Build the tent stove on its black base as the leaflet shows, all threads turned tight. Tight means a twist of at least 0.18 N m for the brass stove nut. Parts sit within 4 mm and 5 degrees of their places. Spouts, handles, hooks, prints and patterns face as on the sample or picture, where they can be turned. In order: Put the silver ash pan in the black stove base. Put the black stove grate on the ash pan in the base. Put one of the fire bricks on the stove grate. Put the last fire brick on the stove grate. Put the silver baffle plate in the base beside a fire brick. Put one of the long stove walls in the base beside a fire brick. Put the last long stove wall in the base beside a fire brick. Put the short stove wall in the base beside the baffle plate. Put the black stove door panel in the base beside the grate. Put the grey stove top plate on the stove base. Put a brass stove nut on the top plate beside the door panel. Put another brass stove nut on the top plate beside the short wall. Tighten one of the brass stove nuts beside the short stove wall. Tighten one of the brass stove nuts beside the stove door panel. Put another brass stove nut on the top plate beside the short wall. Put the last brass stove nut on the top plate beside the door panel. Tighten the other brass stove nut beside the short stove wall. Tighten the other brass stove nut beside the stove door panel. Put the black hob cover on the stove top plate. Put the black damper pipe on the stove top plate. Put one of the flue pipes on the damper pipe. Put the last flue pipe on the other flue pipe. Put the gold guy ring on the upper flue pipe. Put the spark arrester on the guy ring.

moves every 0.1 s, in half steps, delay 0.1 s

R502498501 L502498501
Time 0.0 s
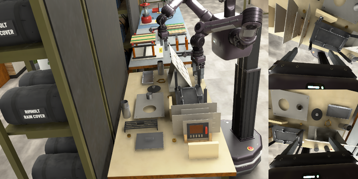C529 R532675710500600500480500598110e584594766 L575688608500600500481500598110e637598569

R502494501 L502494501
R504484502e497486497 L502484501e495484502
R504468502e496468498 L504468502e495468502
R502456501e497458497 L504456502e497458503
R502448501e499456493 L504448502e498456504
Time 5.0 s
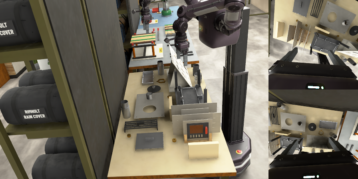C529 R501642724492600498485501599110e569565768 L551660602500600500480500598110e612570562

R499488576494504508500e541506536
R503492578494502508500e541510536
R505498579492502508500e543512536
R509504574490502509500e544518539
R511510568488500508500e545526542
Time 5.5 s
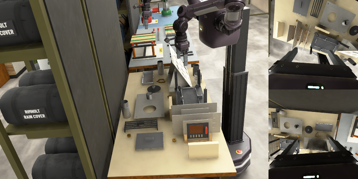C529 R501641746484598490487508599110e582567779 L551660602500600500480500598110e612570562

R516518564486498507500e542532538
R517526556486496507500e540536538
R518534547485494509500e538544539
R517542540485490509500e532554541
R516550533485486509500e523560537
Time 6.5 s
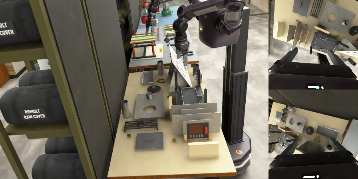C529 R507667766477589460460529587110e599596800 L551660602500600500480500598110e612570562

R506572452496462509500e467572510
R504568443498458510500e459562504
R503564438500456511500e454556499
R501556433501452512500e449548493
R502552431505450513500e446542489
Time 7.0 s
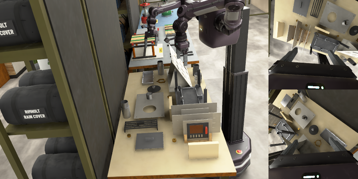C529 R507687752487586450427526563110e591614803 L551660602500600500480500598110e612570562

R503546434507450514500e443536486
R502536437509450515500e441520480 Le495496502
R503532444511448516500e441508480
R500528450512444516500e437502474
R499522462515448515500e441494474
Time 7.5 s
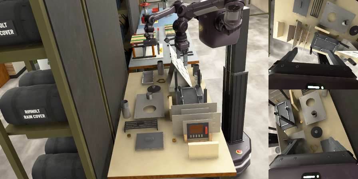C529 R507698735500588453403511520110e576621798 L551660602500600500480500598110e612570562

R499518473518452514500e449488471
R497514483518456514500e452482474
R497510492518458513500e458480472
R494504499519458511500e456474470
R490502507519462511500e463472475
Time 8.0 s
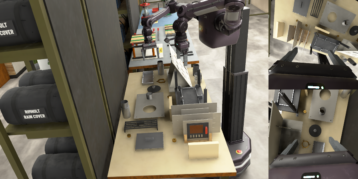C529 R506703730505595468402499480110e563618791 L551660602500600500480500598110e612570562

R488498512519466511500e469470475
R488496517517470510500e474470475
R489494519516472507500e477472477
R488492521516476507500e481472479
R489490519515480506500e484478482
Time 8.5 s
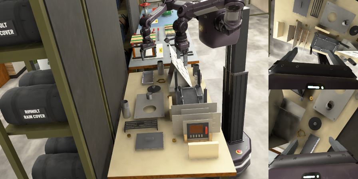C529 R502703734504599489415497447110e555609785 L551660602500600500480500598110e612570562

R492490518513484506500e486482483
R493492516512486503500e489484486
R494492513507490503500e490486487
R497494507505494502500
R500496504504496502500
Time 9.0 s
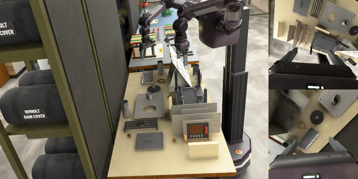C529 R499700738500600499423499436110e553604782 L551660602500600500480500598110e612570562

hold
R503498499
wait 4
R504498500
hold
hold
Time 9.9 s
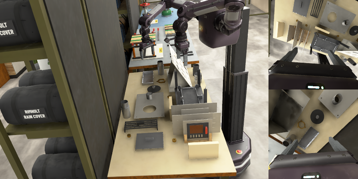C529 R499700739500600500424500435110e553604782 L551660602500600500480500598110e612570562

R502502501500502500500
R501520513500508500500
R498544530500516500500
R496570549500528500500e500544509
R494588563500536500500e503558512
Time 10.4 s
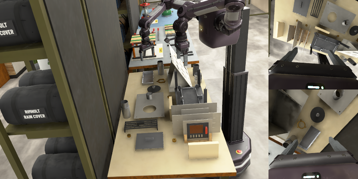C529 R498707743500600500418500443110e553606782 L551660602500600500480500598110e612570562

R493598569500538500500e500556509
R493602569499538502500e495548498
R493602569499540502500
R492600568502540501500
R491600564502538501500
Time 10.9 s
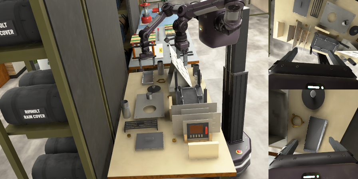C529 R496733761501600499404500473110e553620784 L551660602500600500480500598110e612570562

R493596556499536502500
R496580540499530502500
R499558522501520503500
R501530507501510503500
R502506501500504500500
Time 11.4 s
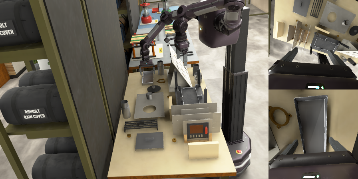C529 R494757775500600500400500504110e549635776 L551660602500600500480500598110e612570562

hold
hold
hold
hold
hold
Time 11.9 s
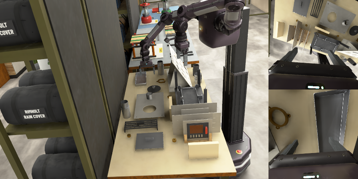C529 R494758775500600500400500505110e548636776 L551660602500600500480500598110e612570562

hold
R495472496500496500500
R489446495502494501500
R486438496502494501500e497462507
R489444495500494500500
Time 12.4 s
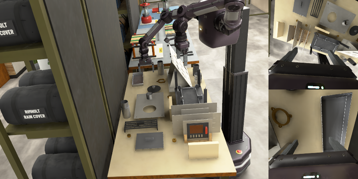C529 R492753774500600500400500503110e549633777 L551660602500600500480500598110e612570562

R493464497
R499488497500498500500
hold
hold
B501500500
B507498500
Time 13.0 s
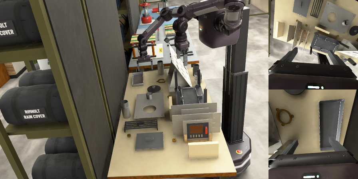C529 R490745774500600500400500500110e549628779 L551660602500600500480500598110e612570562

B518495500
B529492500
B534491500
B531492500
B522494500
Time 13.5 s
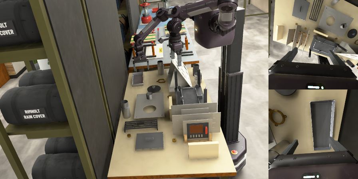C529 R479745774500600500400500500110e537628779 L539660603500600500480500598110e600570563

B510498500
hold
hold
hold
hold
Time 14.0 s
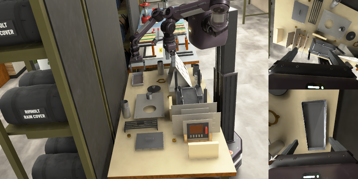C529 R474745775500600500400500500110e532628780 L535660603499600500480500598110e596570563

hold
hold
hold
hold
hold
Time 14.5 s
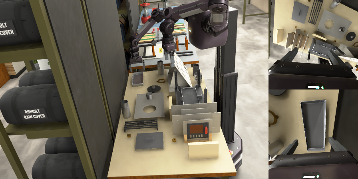C529 R472746775501600500400501500110e531628779 L532661603500600500480500598110e595570563

R495522496500502500500
R485550494
R485558494500504500500
R489552495
R496530498
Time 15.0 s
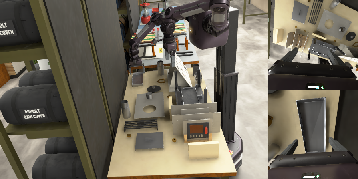C529 R470754774501600500400501502110e528635773 L533660603500600500480500598110e595570563

hold
hold
hold
R501506483
R502516470
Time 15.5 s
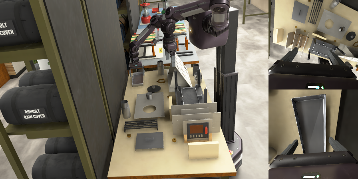C529 R470758774500600500400500502110e527638770 L533660603500600500480500598110e595570563

R503522479500498500500
R503522493
R503512497
R504502500
hold
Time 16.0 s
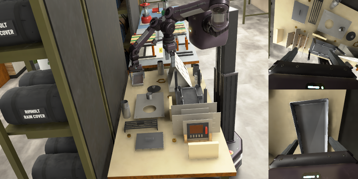C529 R470764770500600500400500501110e526643766 L533660603500600500480500598110e595570563

hold
R503498499500500500460
R503498499500500500460
R503496499502500501460
hold
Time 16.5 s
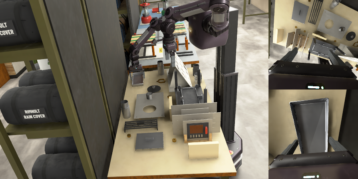C529 R470764770500600500400500501109e526643766 L533660603500600500480500598110e595570563

R503496499499500502460
R503498499499500502490
R503498499500500500490
R503498499500500500490
hold
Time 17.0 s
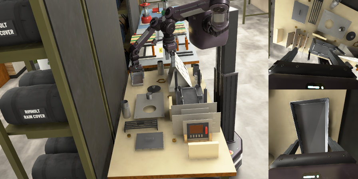C529 R470764770500600501400500501099e526642767 L533660603500600500480500598110e595570563

hold
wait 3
R501472498
R504446491500496500500
R515426465500490500500
R527416435500484500500e510438537
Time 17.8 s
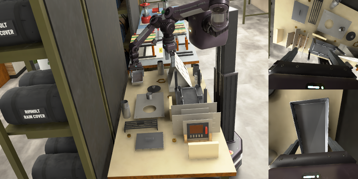C529 R470757768500600501400500499099e527638770 L533660603500600500480500598110e595570563

R533422410498480499500e506446522
R540436395498478499500e500462509
R541448387500478500500e492474494
R541454387500478500500e482480481
R542456385500478500500
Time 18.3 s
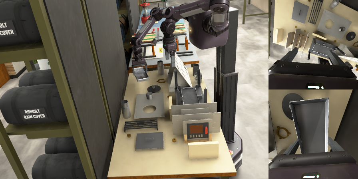C529 R480739741500600500402500479099e529625777 L533660603500600500480500598110e595570563

R546460387500480500500
R549460388498480499500
R553458390498478499500
R559460392500478500500e467488446
R564460395500478500500e466484439
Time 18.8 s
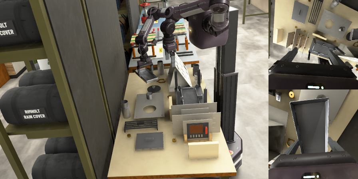C529 R493728710499600500409500459099e523622769 L533660603500600500480500598110e595570563

R567460398500478500500
R572460403501478498500
R575460404498480499500
R578460408498480499500
R583460412500478500500e481486415
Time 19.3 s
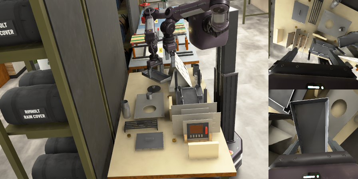C529 R510718685499600500418500443099e515619751 L533660603500600500480500598110e595570563

R586460414500478500500e486466398
R589462417500478500500e493464396
R589462417498478499500e504462397
R586462420498480499500e514458395
R582462425500480500500e525448395
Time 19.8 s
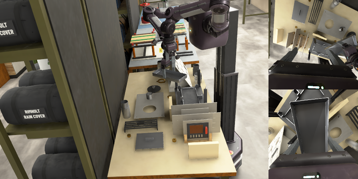C529 R537707658499600500433500426099e512611724 L533661602500600500480500598110e595570563

R567468438500484500500e526458415
R549478458500488500500e520482445
R526486481498494499500e508498477
Re502500496
R500498504
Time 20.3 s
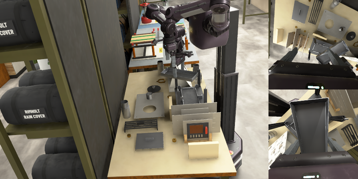C529 R550701645499600501442500419099e518603704 L534660602500600500480500598110e595570563

hold
hold
hold
B499502497
R501498503 B496506487
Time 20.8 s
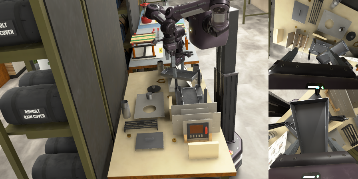C529 R550701645500600500442500419099e518603704 L533660602500600500480500598110e595570563

B490513472
B485520459
B482526448
B479531439
B477534433
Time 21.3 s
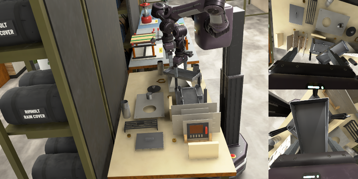C529 R555701647500600500430500428099e529603708 L532660607500600500495500600110e589570559

B476535430
B477535430
B478533433
B480530439
B482526448
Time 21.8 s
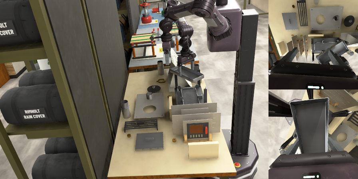C529 R564702646500600500414500449099e555603712 L531660613500600500521500598110e573570553

B486520459
B490513472
B495506486
hold
hold
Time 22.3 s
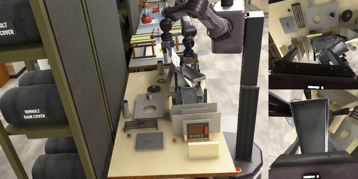C529 R567702645500600500409500459099e569603712 L532660616500600500533500595110e564570552

hold
hold
hold
R505522498500510500500
R504552502500520500500
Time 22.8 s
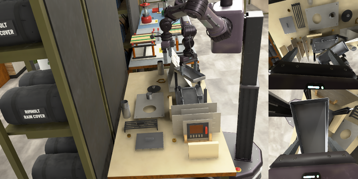C529 R567702645500600500409500459099e569603712 L531660617500600500533500595110e565570552

R502580501500528500500
R502600501499536502500
R503610499499540502500
R505606498500540500500e499572482
R505584498500532500500e504566491
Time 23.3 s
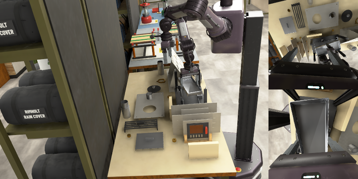C529 R567726645500600500401500488099e567620708 L531660617500600500533500595110e565570552

R505558498499522502500e509566504
R504530502499512502500e509544510
Re503512503
hold
hold
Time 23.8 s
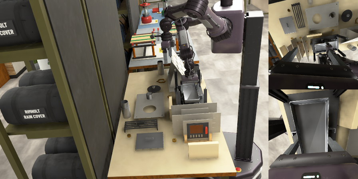C529 R568740644500600500400500507099e569633708 L532660617500600500533500595110e565570552

R498504504
R498510505
R498522505501500503500
R498536505
R498542504
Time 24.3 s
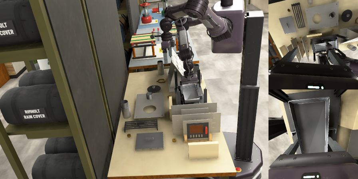C529 R568742645503600499400503506100e569634708 L532660617500600500533500595110e565570552

R499538502e508532492
R499534502
R500498500500500500500
hold
hold
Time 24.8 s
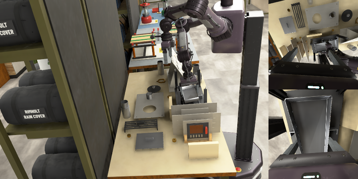C529 R567743645505600499400505505101e569637708 L531661617500600500533500595110e564570552

hold
hold
R504492502
R503482503500502504500
R502472505500502509500
